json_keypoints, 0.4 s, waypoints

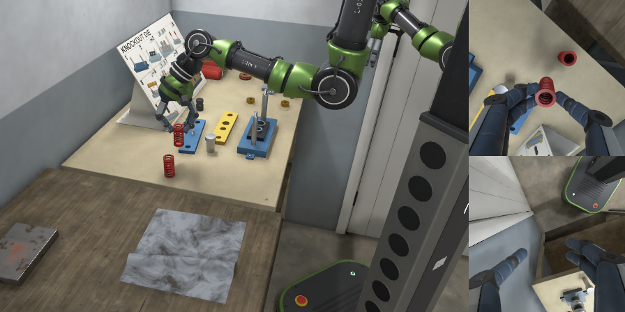R 446 -300 167, 0 0 -100, -50 87 0, 60, tips 0 -39 145, 12 38 146, -12 38 146. L 382 509 118, 0 0 -100, 21 98 0, 21, tips 0 19 144, 12 -19 146, -12 -18 146. Base. Camera -510 874 671, 70 -44 -56, -50 -86 4
{"right": {"points": [445.9, -300.6, 287.2, 465.8, -334.6, 167.0, 426.2, -265.6, 167.3], "thumb": [0.0, -39.1, 145.1], "index": [11.5, 37.6, 146.2], "middle": [-11.5, 37.6, 146.2]}, "left": {"points": [382.5, 508.6, 238.3, 386.8, 529.1, 118.4, 378.1, 489.1, 118.3], "thumb": [0.0, 19.4, 144.4], "index": [11.5, -18.9, 146.1], "middle": [-11.5, -18.4, 146.1]}, "base": [0.0, 0.0, 0.000]}

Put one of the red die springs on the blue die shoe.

{"right": {"points": [445.7, -300.8, 287.5, 465.8, -335.1, 167.5, 426.0, -265.8, 167.6], "thumb": [0.0, -39.5, 144.9], "index": [11.5, 37.3, 146.4], "middle": [-11.5, 37.3, 146.4]}, "left": {"points": [409.6, 370.6, 292.5, 415.4, 382.3, 172.5, 403.6, 358.8, 172.5], "thumb": [0.0, 10.1, 141.6], "index": [11.5, -11.3, 143.9], "middle": [-11.5, -9.6, 143.1]}}
